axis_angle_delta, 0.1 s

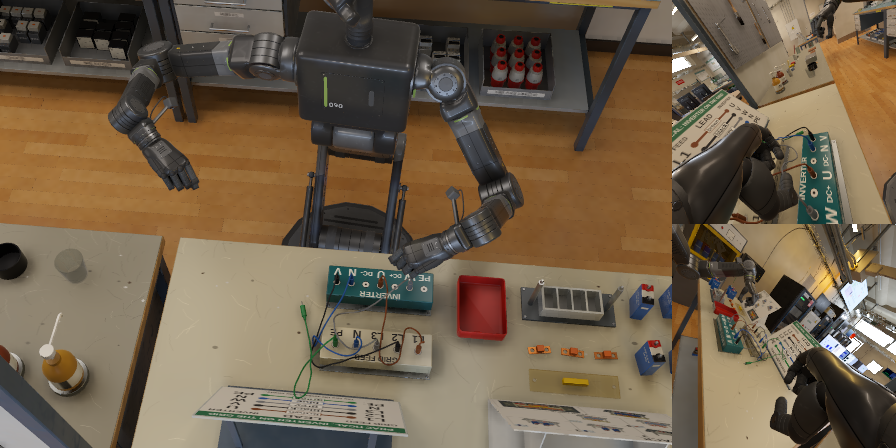R 359 -352 251, 24 34 -91, 52 74 42, 10, tips 18 29 107, 17 65 108, 6 43 74, -10 40 66, -21 39 60. L 435 189 185, -7 -28 -96, -49 85 -21, 10, tips 17 -29 106, 18 -65 107, 7 -43 74, -10 -40 66, -21 -39 59. Base. Camera 1302 155 1716, -52 -8 -85, -17 99 1

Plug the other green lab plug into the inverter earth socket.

right position: -0.1 0.1 0.0; rotation: -0.49 -0.87 0.09 0.1; thumb: 0.0 -0.1 0.0; index: 0.0 0.0 0.0; middle: 0.0 0.0 0.0; ring: 0.0 0.0 0.0; little: 0.1 0.0 0.0
left position: 0.0 0.1 0.0; rotation: 0.89 0.46 0.01 0.1; gripper: 1.0; thumb: 0.0 0.1 0.0; index: 0.0 0.0 0.0; middle: 0.0 0.0 -0.1; ring: 0.0 0.0 0.0; little: 0.0 0.0 -0.1
base: 0.7 -1.4 -4.0
